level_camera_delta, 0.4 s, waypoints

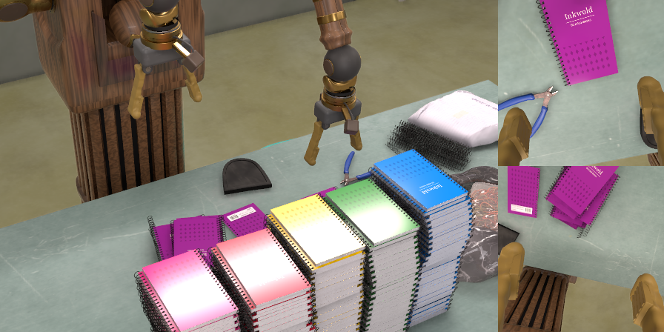R -136 749 1190, 0 100 0, -88 0 -48, 100. L 188 976 1367, 0 100 1, -88 0 -47, 100. Camera 1108, 1 60 80, 100 -1 0

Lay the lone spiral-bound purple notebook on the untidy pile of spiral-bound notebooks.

R500500500 L490585494499500499500
